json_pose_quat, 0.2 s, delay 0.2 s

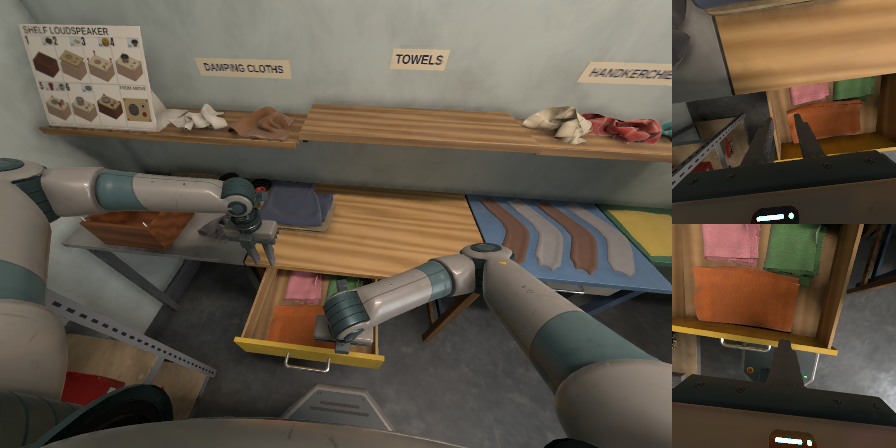R 307 10 804, 6 1 -100, -1 -100 -1, 0. L 497 269 892, 0 0 -100, -1 -100 0, 38. Base. Camera 134 10 1487, 67 7 -74, 10 -100 0
{"right": {"position": [0.307, 0.010, 0.804], "rotation": [0.005, -1.000, 0.003, -0.029], "gripper": 0.000}, "left": {"position": [0.497, 0.269, 0.892], "rotation": [0.001, 1.000, -0.003, -0.001], "gripper": 0.038}, "base": [0.000, 0.000, 0.000]}

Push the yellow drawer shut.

{"right": {"position": [0.256, 0.007, 0.778], "rotation": [-0.003, -0.998, 0.003, -0.067]}}
